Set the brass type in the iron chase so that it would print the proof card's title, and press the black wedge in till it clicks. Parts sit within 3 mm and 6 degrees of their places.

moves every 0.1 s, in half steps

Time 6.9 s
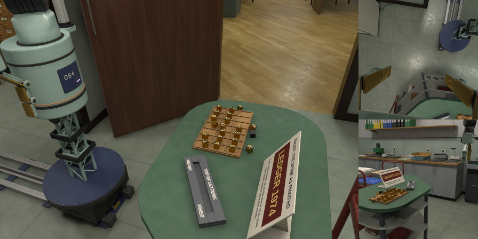C535 R381604389500600500537500593176e366419450

R500500500500500500460
R507502504500498500460
R518504510500496500460
R538508523500490500460
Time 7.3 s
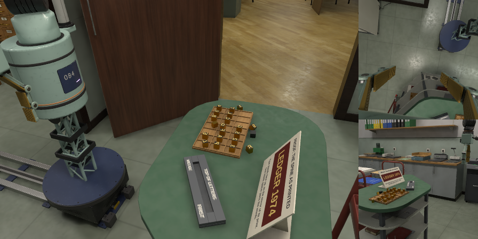C535 R383604391500600500535500594146e367419450

R560512537500484500460
R582516549500476500460
R599520561500472500460
R607522566501470499460
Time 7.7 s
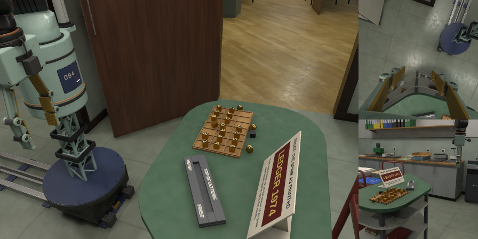C535 R398607400499600500520501598095e378419453

R609522567501470499460
R609522567501470499460
R610524568503468497463
R612522567501468496500
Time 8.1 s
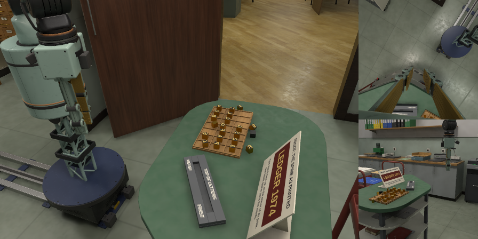C535 R425613416498600499495501600031e396422459

R612522567501470496500
R612522567504470496500
R612526567504470496500
R610526566504470496500
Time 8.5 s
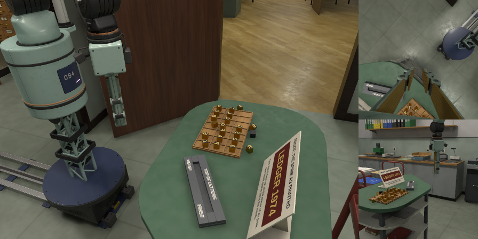C535 R445617428498600499475500597030e414426466

R610524568501468496500
R612524567501468496500
R612524567504470496500
R612524567504470496500
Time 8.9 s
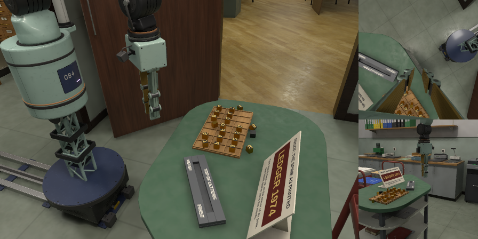C535 R472623444498600499452500588030e431431476

R610526566502470494500
R612526570501468496500
R612526567501468496500
R613526565502470494500
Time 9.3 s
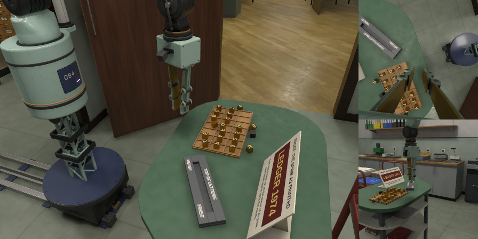C535 R492628457498600499435500576030e446439486

R610528566504470496500
R612528567503468497500
R612530567501468496500
R610530566502470494500
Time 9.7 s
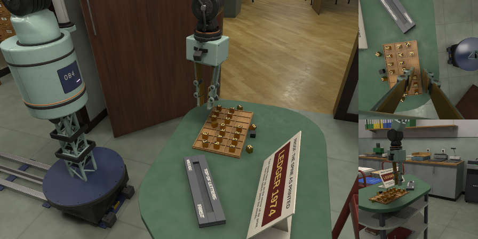C535 R518634473498600499418498557030e461449496

R612532564502470494500
R603532559502472494500
R587530553501476496500
R562524536500484494500
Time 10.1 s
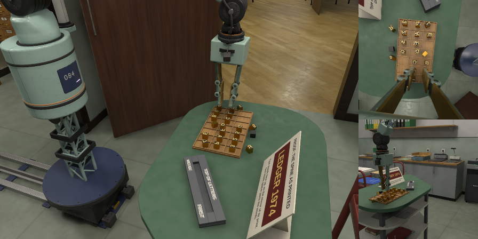C535 R538641485497600499408498540030e473460506

R538520520501490493500
R517514507
R507506501501498496500
hold
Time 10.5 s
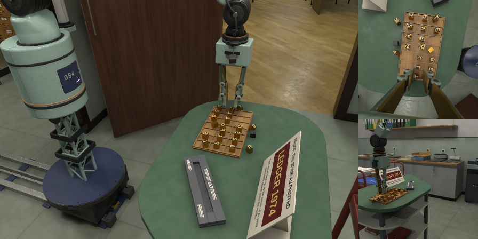C535 R542643487499600499407500537030e475464507

hold
R501500499
hold
hold
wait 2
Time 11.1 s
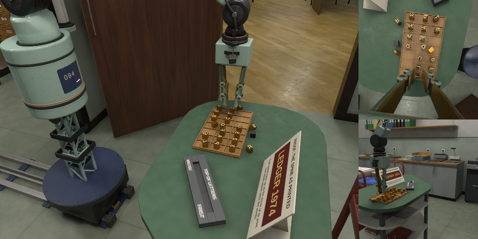C535 R542643487500600500407500537030e475464507

R500506500
R500512500
R503524500
R503530500
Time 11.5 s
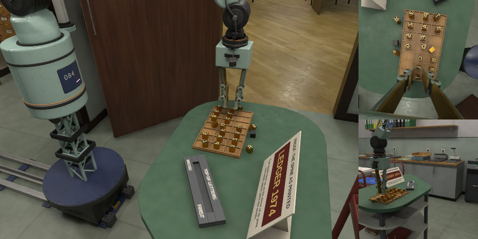C535 R542647487500600500407500537030e476466507

R503536500
R500534500
R500526500
R500516500
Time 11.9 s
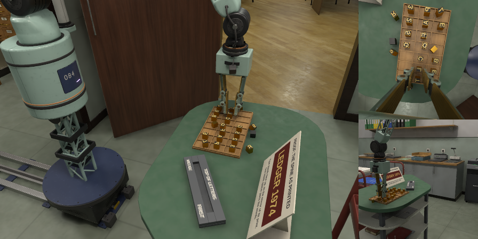C535 R543653487500600500407500537030e479471506

R500508500
hold
hold
R500500500500500500470
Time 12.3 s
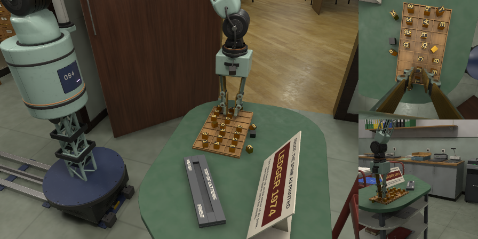C535 R543654487500600500407500537030e479471506

hold
hold
hold
hold
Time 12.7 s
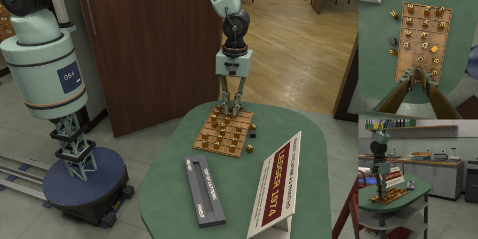C535 R543654487500600500407500537019e479471506

hold
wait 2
R500486500
R498472496
R491458471500496500500
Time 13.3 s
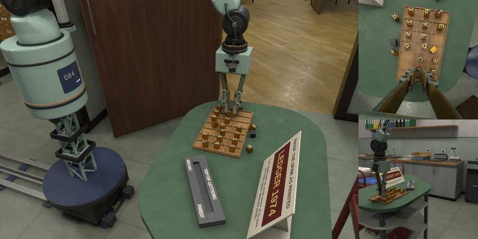C535 R542651486500600499407500537019e478469506

R484454440501492501500
R475458408501488501500
R466468387501486501500
R466478376500484500500
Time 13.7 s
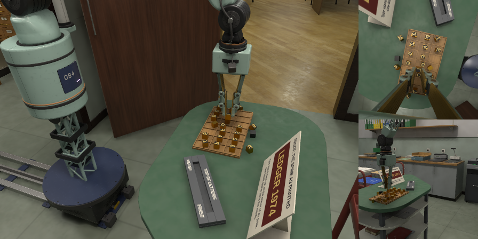C535 R537643469500600500404500529019e471464495

R464482372500484500500
R463488373499484501500
R463492373497484500500
R464494375497484500500
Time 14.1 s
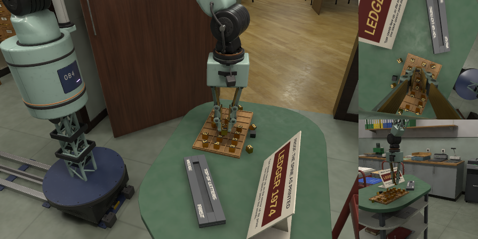C535 R529639439500600502401500515019e463465478

R465496373496484499500
R463500373497484500500
R463500373497484500500
R464502372497484500500
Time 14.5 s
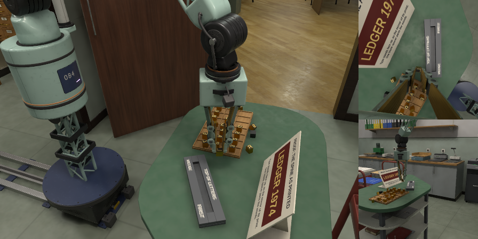C535 R522639415500600502400500505019e456470462

R465504373496482499500
R464510375496482499500
R464512377496484499500
R469514390496486499500
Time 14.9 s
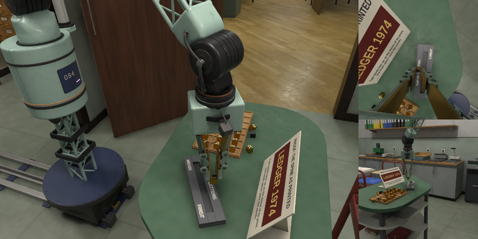C535 R513641385500600502400500491019e449478447

R475516408496490499500
R484518440494494500500
R491516468494496500500
R496510489
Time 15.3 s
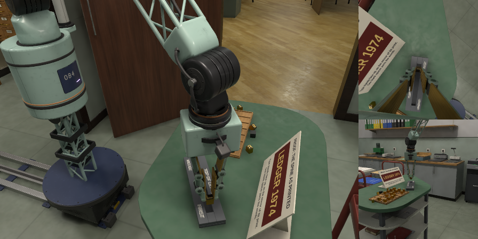C535 R510644374500600501401500486019e446486439

R500504497
hold
hold
R500500500
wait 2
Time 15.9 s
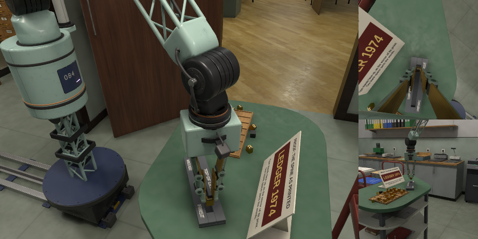C535 R510644374500600500401500486019e446486440

hold
hold
R500504500
R501510499
R500520497
